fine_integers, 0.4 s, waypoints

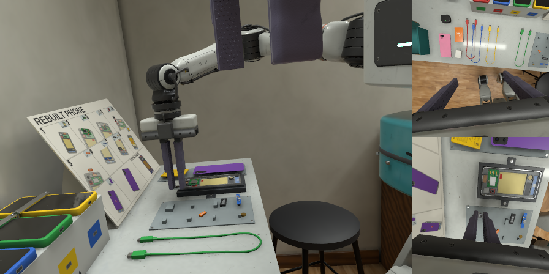R 480 -361 56, 0 1 -100, -95 30 0, 14. L 422 126 325, 0 0 -100, 0 -100 0, 128. Camera 494 345 313, -14 -97 -21, -98 16 -11
47980,-36084,5555,-18512,25277,65,1431,42159,12614,32549,31402,8,3,12800

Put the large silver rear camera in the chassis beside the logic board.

45253,-42153,4415,-19466,24600,-16,1127,42158,12651,32562,31409,34,12,12800
